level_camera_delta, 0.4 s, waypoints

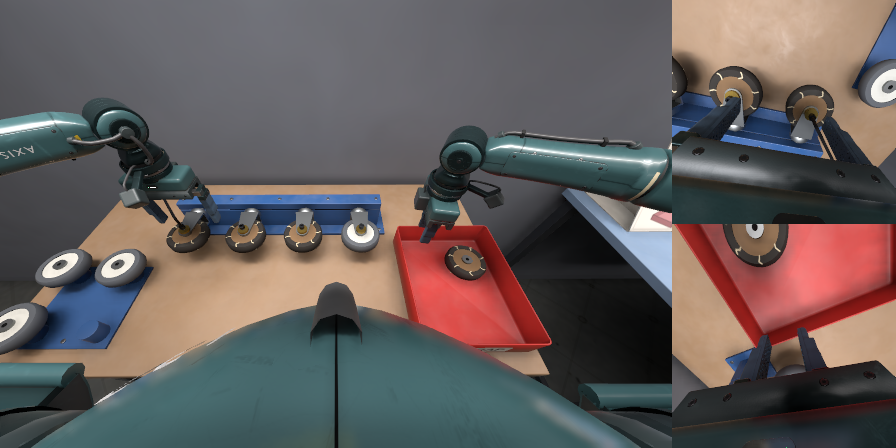R 207 410 325, 0 100 0, -18 0 -98, 37. L -327 369 332, 1 100 1, -100 1 -1, 110. Base. Head 0 50. Camera 550, 0 76 64, 100 0 0

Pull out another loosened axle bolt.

R357491516500500500493 L500500500500500500500 B500500500 E501500
